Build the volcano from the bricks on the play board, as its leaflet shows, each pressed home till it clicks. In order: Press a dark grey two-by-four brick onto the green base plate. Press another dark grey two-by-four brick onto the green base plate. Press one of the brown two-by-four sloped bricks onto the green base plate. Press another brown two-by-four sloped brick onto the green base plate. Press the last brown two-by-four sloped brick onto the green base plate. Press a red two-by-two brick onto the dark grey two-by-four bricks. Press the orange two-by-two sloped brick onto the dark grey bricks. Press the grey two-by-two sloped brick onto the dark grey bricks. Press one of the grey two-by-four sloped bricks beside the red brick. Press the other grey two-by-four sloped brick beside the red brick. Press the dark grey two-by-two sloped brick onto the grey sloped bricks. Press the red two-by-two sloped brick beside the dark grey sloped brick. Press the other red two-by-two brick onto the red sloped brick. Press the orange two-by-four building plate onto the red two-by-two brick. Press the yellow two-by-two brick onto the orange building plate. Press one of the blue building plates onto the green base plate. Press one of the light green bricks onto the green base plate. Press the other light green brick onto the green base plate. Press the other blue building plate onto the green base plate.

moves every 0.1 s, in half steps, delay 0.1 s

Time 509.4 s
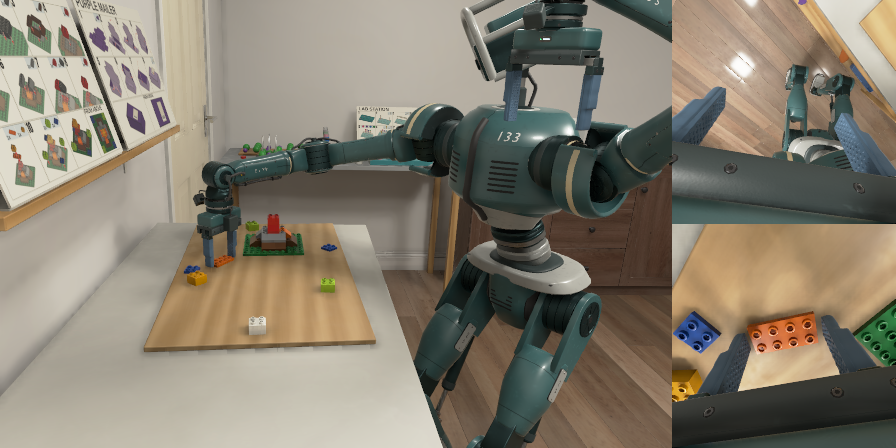C517 R431627570500600500549500587072e488569618 L575525452499600500442500582110e642505440

R500500500
hold
hold
R502496502
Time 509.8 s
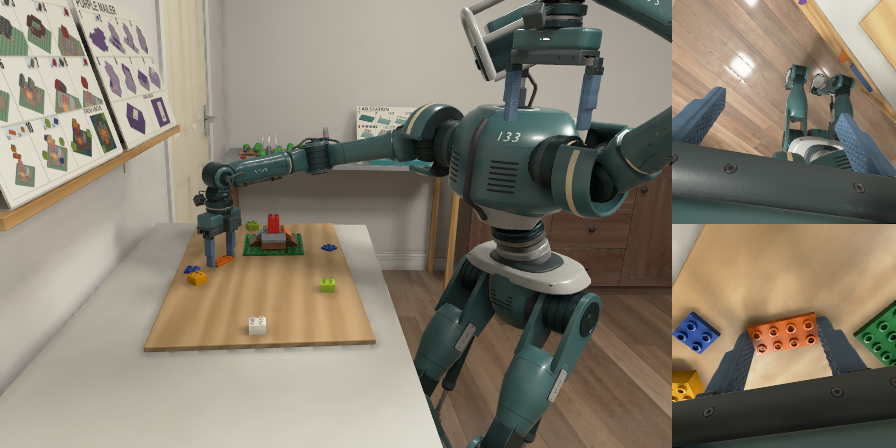C517 R431627570500600500549500587063e488569618 L575525452499600500442500582110e642505440

R508480509500496500500
R516458519500490500500
R532432539500480498500
R547412556500472498500
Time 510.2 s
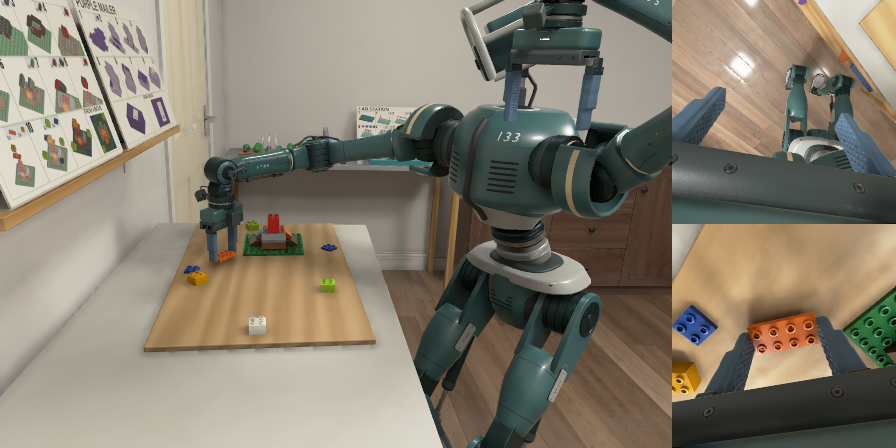C517 R434621573500600500544500590063e490565625 L575525452499600500442500582110e642505440

R558404568500466498500
R565410573500462498500
R565432575500460498500
R565460575500462498500
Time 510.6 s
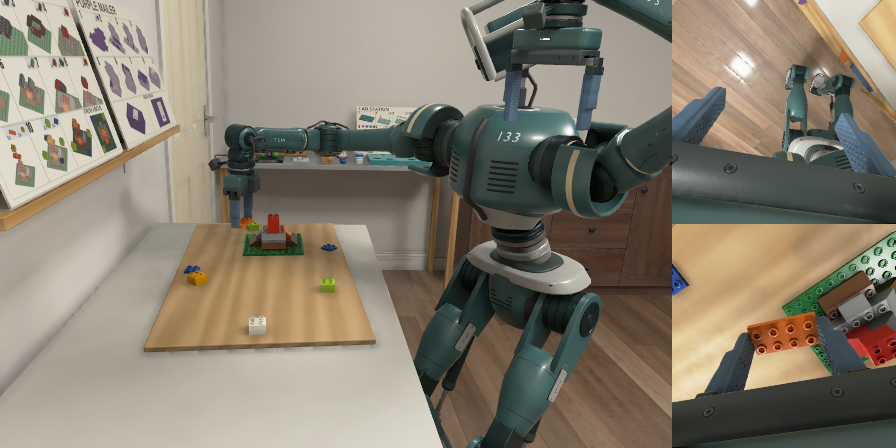C517 R445604585499600500523500597063e497559638 L575525452499600500442500582110e642505440

R563490571500464498500
R555510565500466498500
R542518547500474498500
R526518528500486500500
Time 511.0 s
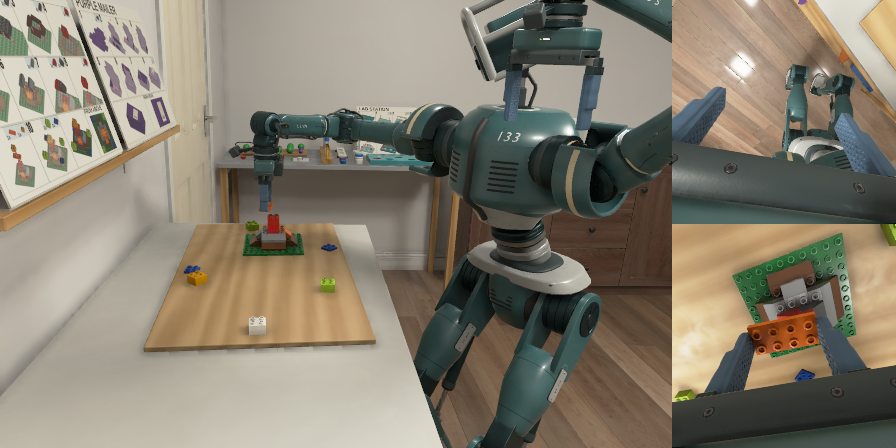C517 R459600602500600500494500600063e513550655 L575525452499600500442500582110e642505440

R511512514502494500500
hold
hold
hold
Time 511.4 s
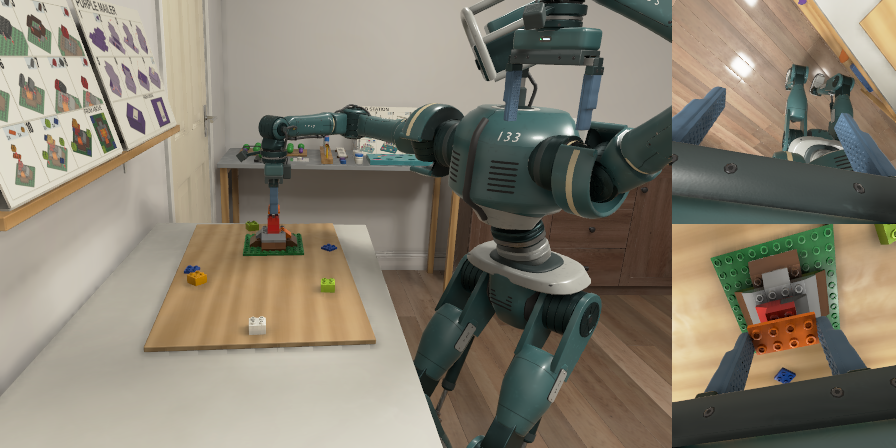C517 R461602604500600500489500599063e514549656 L575525452499600500442500582110e642505440

R498506500
R498514500498498502500
R498518500
R500516500
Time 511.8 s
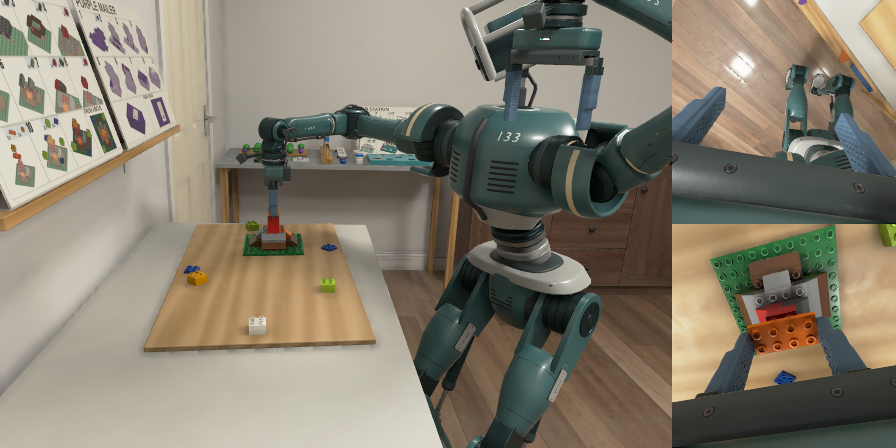C517 R461605604499600500489500599063e515549657 L575525452499600500442500582110e642505440

R500516500
R500518500
R500524500
R500526500
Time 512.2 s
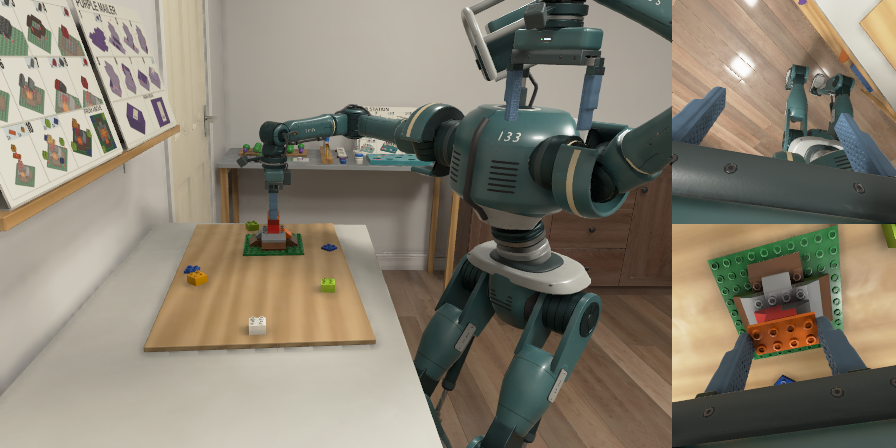C517 R461606604499600500489500599063e515549657 L575525452499600500442500582110e642505440

R500526500
R500524500
R500514500
R500504500
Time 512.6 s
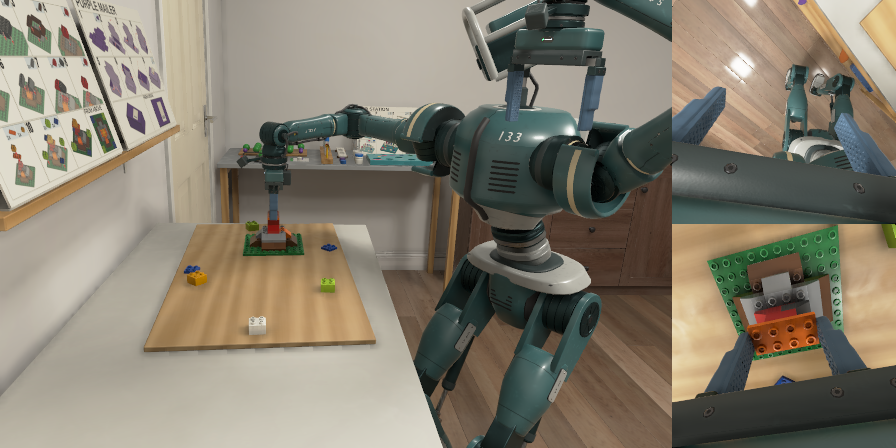C517 R461607604499600500489500599063e515549657 L576525452499600500442499582110e642505440

R500502500
hold
hold
hold
R500502500500500500510
